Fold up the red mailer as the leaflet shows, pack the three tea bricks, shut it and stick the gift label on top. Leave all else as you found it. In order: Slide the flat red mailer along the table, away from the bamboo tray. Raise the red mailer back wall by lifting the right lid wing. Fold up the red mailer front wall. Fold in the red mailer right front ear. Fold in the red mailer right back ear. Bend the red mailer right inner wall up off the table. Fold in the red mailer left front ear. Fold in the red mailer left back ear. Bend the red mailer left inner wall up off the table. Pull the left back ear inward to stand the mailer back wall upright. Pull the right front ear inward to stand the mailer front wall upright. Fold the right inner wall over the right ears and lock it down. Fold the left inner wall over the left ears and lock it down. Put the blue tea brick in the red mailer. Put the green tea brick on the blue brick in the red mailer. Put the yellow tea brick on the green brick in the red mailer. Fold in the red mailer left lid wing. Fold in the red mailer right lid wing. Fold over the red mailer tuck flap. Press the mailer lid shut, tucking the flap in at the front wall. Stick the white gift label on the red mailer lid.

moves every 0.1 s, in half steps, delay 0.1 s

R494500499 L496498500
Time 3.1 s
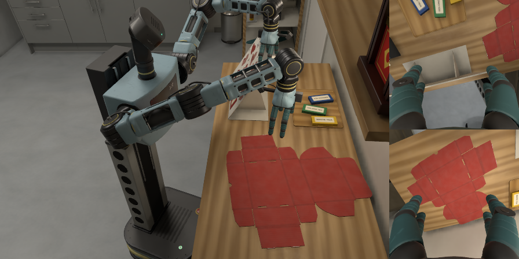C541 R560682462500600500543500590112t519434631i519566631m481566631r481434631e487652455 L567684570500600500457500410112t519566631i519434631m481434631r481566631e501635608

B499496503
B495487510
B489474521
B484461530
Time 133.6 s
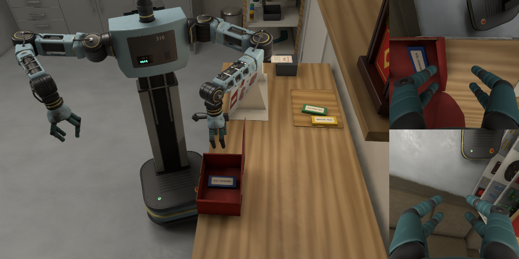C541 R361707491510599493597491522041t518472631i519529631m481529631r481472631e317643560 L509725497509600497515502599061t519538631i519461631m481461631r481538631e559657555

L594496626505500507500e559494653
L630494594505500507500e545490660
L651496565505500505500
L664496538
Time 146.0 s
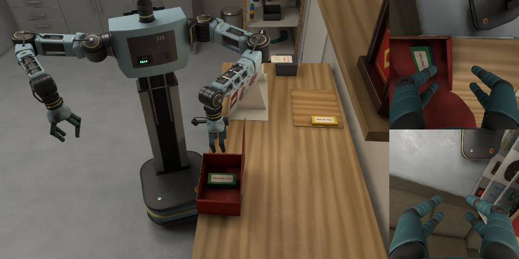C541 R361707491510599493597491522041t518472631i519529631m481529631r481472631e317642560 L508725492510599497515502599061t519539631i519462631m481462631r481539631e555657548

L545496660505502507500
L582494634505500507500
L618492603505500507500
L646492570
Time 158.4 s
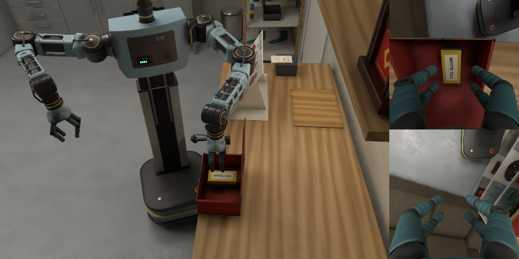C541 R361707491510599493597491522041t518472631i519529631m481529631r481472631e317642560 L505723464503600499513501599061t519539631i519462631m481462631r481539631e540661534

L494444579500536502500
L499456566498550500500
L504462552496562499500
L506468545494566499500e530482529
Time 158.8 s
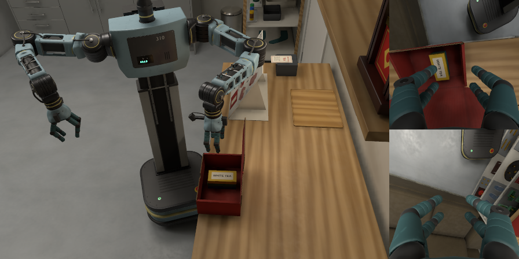C541 R361707491510599493597491522041t518472631i519529631m481529631r481472631e317642560 L504713477502600497534503594061t519539631i519462631m481462631r481539631e549658541

L509472539495570497500
L510476535495568497500
L511480531495568497500
L512480527495568497500
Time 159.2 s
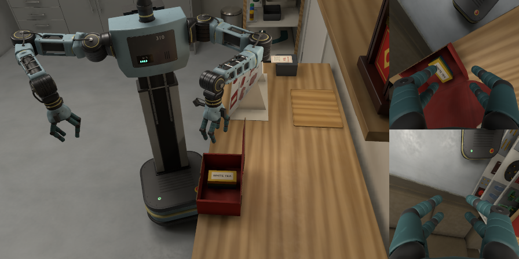C541 R361707491510599493597491522041t518472631i519529631m481529631r481472631e317642560 L505709483501600492569505573061t519539631i519462631m481462631r481539631e554656547

L513482525493568496500
L513482524493568496500
L513482524493568496500
L514482522493568496500
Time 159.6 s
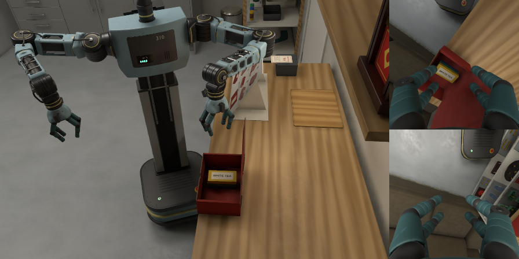C541 R361707491510599493597491522041t518472631i519529631m481529631r481472631e317642560 L507706487499599487592506539061t519539631i519462631m481462631r481539631e558655553

L514482522493568496500
L514484522493568496500e520490531
L511484523493568496500
L511484523493568496500
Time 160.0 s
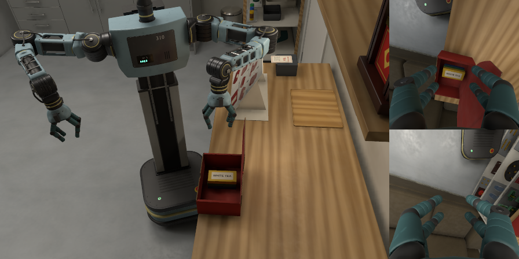C541 R361707491510599493597491522041t518472631i519529631m481529631r481472631e317642560 L509703490496599484600504500061t519539631i519462631m481462631r481539631e561654558

L514482522493568496500
L514484522493568496500
L514484520495566497500
L509490516497546497500
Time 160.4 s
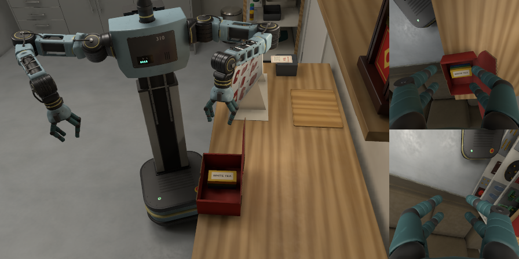C541 R361707491510599493597491522041t518472631i519529631m481529631r481472631e317642560 L511700494491598482592501460061t519539631i519462631m481462631r481539631e564654564

L504494509
L501498504498508500500
hold
L500498502500500500500
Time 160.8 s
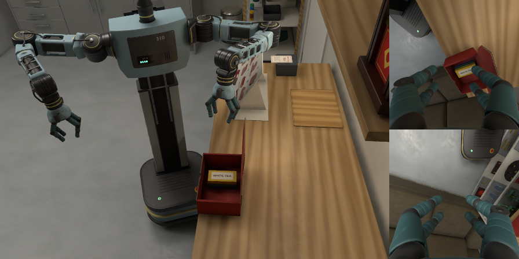C541 R361707491510599493597491522041t518472631i519529631m481529631r481472631e317642560 L512699495489598482584500446061t519539631i519462631m481462631r481539631e564654565

hold
hold
B500498502
L502500502 B502494507
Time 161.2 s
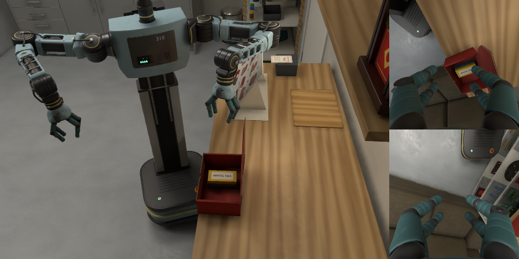C541 R361707491510599493597491522041t518472631i519529631m481529631r481472631e317642560 L512699495489598483585500447061t519539631i519462631m481462631r481539631e564654565

B504487516
B506480525
B508473533
B511467541
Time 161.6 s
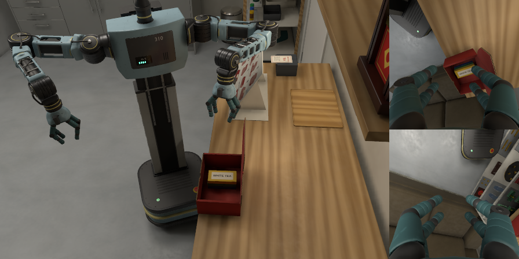C541 R362707484510599494596492527041t518472631i519529631m481529631r481472631e313642548 L512699496490598482587500451061t519539631i519462631m481462631r481539631e559654569

B513460549
B515455556
B517450562
B519446568
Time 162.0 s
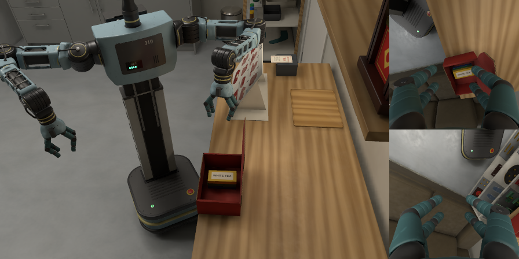C541 R363707464511599495591492541041t518472631i519529631m481529631r481472631e305642518 L510699498493598481593500465061t519539631i519462631m481462631r481539631e545654578

B521442573
B522438577
B523436580
B524434583
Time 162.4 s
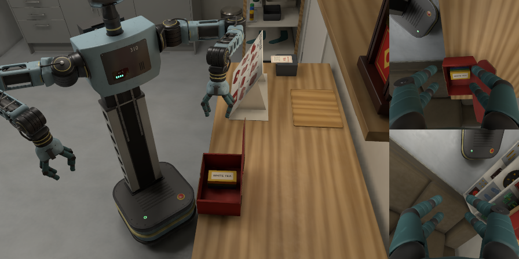C541 R371707436512599498580492560041t518472631i519529631m481529631r481472631e303642475 L507699500497598480599500485061t519539631i519462631m481462631r481539631e524654586

B525433585
B525432586
B525432586
B525433585
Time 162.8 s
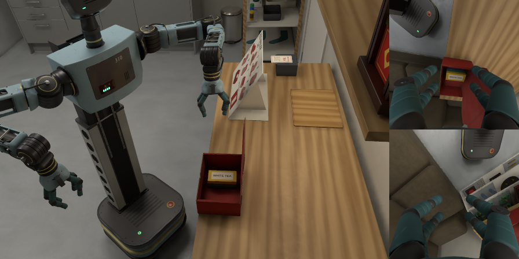C541 R387707406512599501563491577041t518472631i519529631m481529631r481472631e312642428 L503699502502598480599500510061t519539631i519462631m481462631r481539631e498654590

B524434582
B523436579
B522439576
B520443572
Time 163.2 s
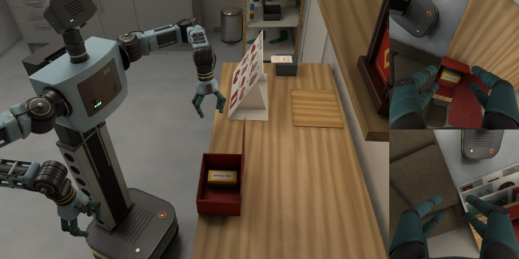C541 R409707383512599504543491590041t518472631i519529631m481529631r481472631e331642387 L499699503507598481594500533061t519539631i519462631m481462631r481539631e475654587

B518448566
B517452560
B515457554
B512462547
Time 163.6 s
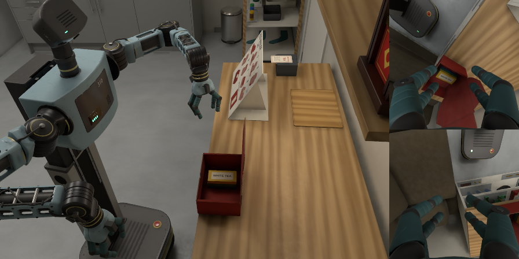C541 R431707368511599506525491596041t518472631i519529631m481529631r481472631e351642359 L496699504510598482586500550061t519539631i519462631m481462631r481539631e457654582

B510469539
B508475531
B506482522
B503489513
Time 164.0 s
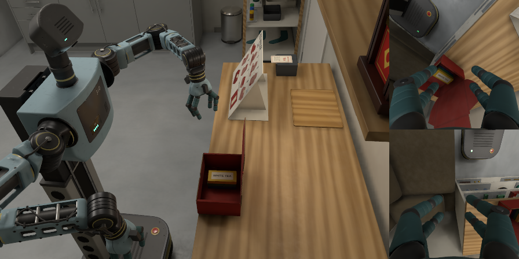C541 R444708362510599507515491599041t518472631i519529631m481529631r481472631e364642345 L495699503512598484581500559061t519539631i519462631m481462631r481539631e448654578

hold
hold
R503496508500496500500t500501500m500499500r500501500 L501498504500502500500t500499500i500501500m500501500r500499500
R533492524501480496500t500504500i500496500m500495500r500505500 L522496495498514500500t500488500i500512500m500512500r500488500
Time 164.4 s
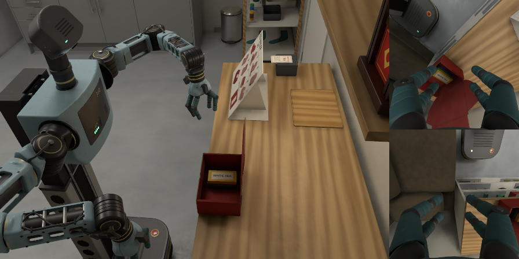C541 R446707361510599507513491599041t518472631i519529631m481529631r481472631e365642344 L494699504513598484580500560061t519539631i519462631m481462631r481539631e447654577

R570488543503458494500 L547494486494528499500
R599484559505444489500t500504500i500496500m500495500r500505500 L566494481492538499500t500488500i500512500m500512500r500488500
R608482566504438487500t500504500i500496500m500495500r500504500 L572492482492542499500t500496500i500505500m500504500r500495500
R608480570504436487500t500504500i500496500r500503500 L571492485492542497500t500491498i500514497m500514497r500486497
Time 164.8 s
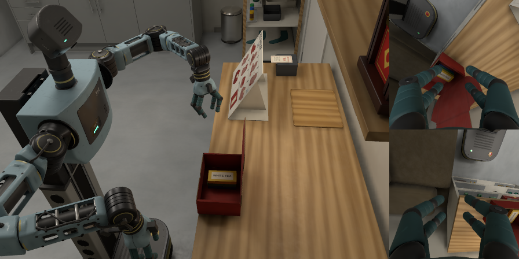C541 R457705368511599512489490599033t518476631i519525631m481524631r481476631e380651340 L502698501509597479588502547037t519526631i519473631m481473631r481527631e452654573

R606478571504436487500i500496500m500498500 L569490485492542497500t500496500i500505500m500505500r500495500
R604478571504436487500t500504499i500494499m500493498r500508498 L568490483492542497500t500494499i500509498m500509498r500491498
R606480571506438487500t500500501i500498500m500499500r500501500 L568490483492542497500t500485495i500523491m500523491r500477491
R608482568506438487500t500499500m500501500 L570490481492542497500t500497500i500505499m500506499r500494499
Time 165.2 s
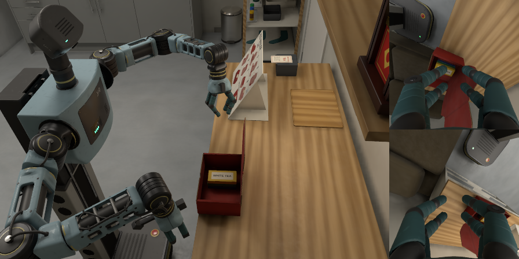C541 R476702380512597519453489587023t518480630i519520630m481519630r481481630e402662343 L514697498503596473597503523022t519520630i519482630m481482630r481519630e459655564

R608482568504436487500i500501501e624526550 L568492483492540497500t500504502i500494502m500494502r500506502
R606480571504436485500 L564494483492538497500e539490428
R606478571504436485500 L556498484494534497500
R606478571504438485500 L542506484496526497500
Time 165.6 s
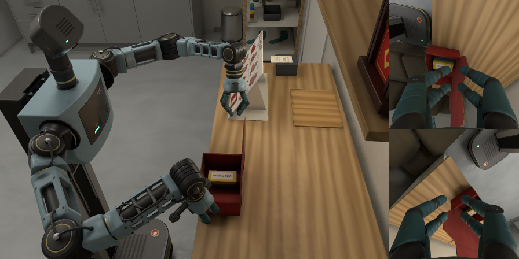C541 R495699392509596527423490563026t518479631i519521631m481521631r481480631e423665352 L526696495496595468600504499022t519520631i519482630m481482630r481518630e465654553

R606480569504438485500 L526518484496518499500
R602486565504442487500 L512528484498510498500
R591492560504446487500 L504534485
R565512552503462490500 L498534488
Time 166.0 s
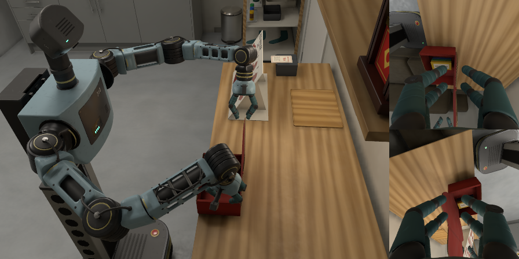C541 R513696403505594533405494531026t518479631i519521631m481521631r481480631e440663368 L531699492493594466599503489025t519521631i519480631m481479631r481521631e467656547

R540532541501478492500 L494536487
R518550528499490494500 L492536485
R505558522 L492536485
R501562520500500498500 L494538485
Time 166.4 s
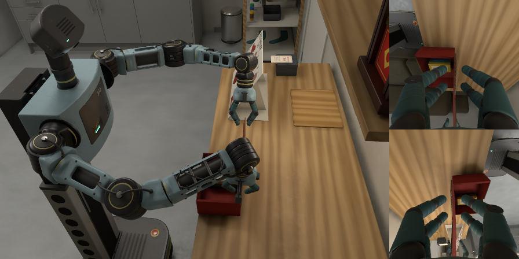C541 R520701411503594534402497517026t518479631i519521631m481521631r481480631e445665375 L531705490494594466599502488025t519521631i519479631m481479631r481521631e467659546

R501558520 L494534487
R500542514 L495524493
hold
L496502501
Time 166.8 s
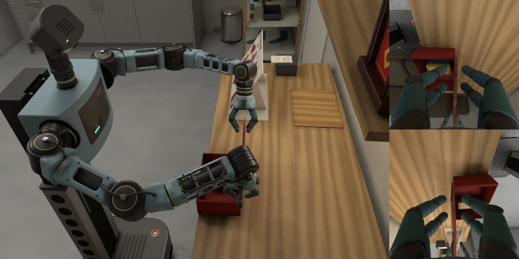C541 R521711414503594534402497517026t518479631i519521631m481521631r481480631e445668376 L531711488494594466599502489025t519521631i519479631m481479631r481521631e467661545

hold
hold
R496498501
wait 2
Rt500504500i500495500m500496500r500505500 Lt500495500i500504500m500505500r500495500
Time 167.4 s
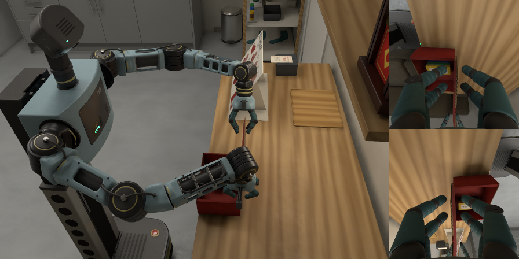C541 R521711414504594534402497517026t518479631i519521631m481521631r481480631e445668376 L531711488494594466599502489025t519521631i519479631m481479631r481521631e467661545

hold
Ri500495500 Lt500494500i500504500
Rt500504500i500495500m500496500r500505500 Lt500494500i500504500m500505500r500495500
Rt500504500i500495500m500496500r500505500 Lt500494500i500504500m500505500r500495500
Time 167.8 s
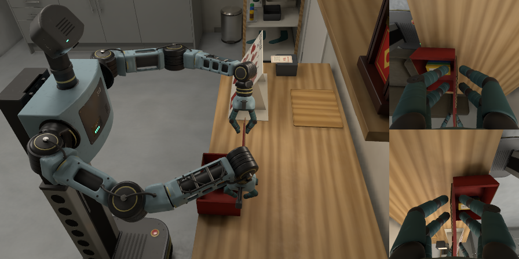C541 R521711414504594534402497517016t518483631i519516631m481517631r481485631e445668376 L531711488494594466599502489015t519515631i519484631m481484631r481516631e467661545

Rt500504500i500495500r500505500 Lt500494500i500504500r500495500
Rt500504500i500495500m500496500r500505500 Lt500494500i500504500m500505500r500495500
Rt500504500i500495500m500496500r500505500 Lt500494499i500504500m500505500r500495500
Rt500504500i500495500r500505500 Lt500495499i500504500m500505500r500495500
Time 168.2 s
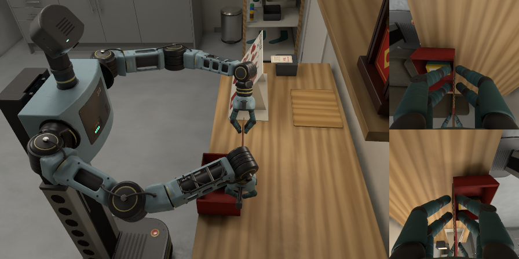C541 R521711414504594534402497517005t518488631i519510631m481513631r481490631e445668376 L531711488494594466599502489004t519508631i519488631m481490631r481510631e467661545

Rt500504500i500495500m500496500r500505500 Lt500499500i500504500m500505500r500495500
Rt500504501i500495500m500496501r500501500 Li500504500m500499500r500495500
Rt500502501i500499500 Lt500497499i500503499m500505498r500496499
Rt500499500i500500499m500496500r500500499 Lt500490495i500512494m500514493r500488493
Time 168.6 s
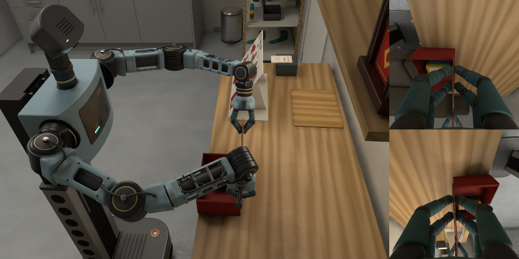C541 R521711414504594534402497517000t518491632i519508632m481509632r481492632e445668376 L531711488494594466599502489001t519507632i519490631m481490632r481507632e467661545

Rt500506497i500489495m500492496r500510496 Lt500485492i500520489m500523488r500480488
Rt500512494i500480490m500484491r500519491 Lt500484491i500522487m500524486r500478486
Rt500517491i500475485m500478486r500525485 L498498500i500521488r500479487
Ri500476486m500479487r500524486 Lm500523487
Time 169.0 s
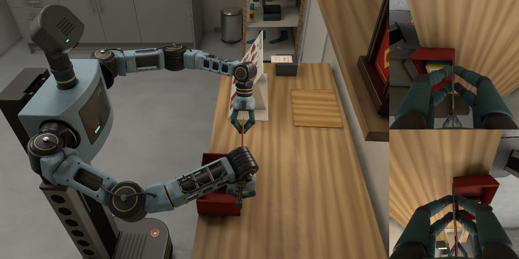C541 R521711414504594534402497517000t518493630i519506631m481507630r481494631e445668376 L531711487494594466599502488000t519505630i519492630m481492631r481505630e467661545

Rm500479488
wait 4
L496496501
hold
hold
R488498500500514498500 L486496500500484498500
R480498501499528496500 L478498499499468496500
R474498503499540496500 L471498498499454496500
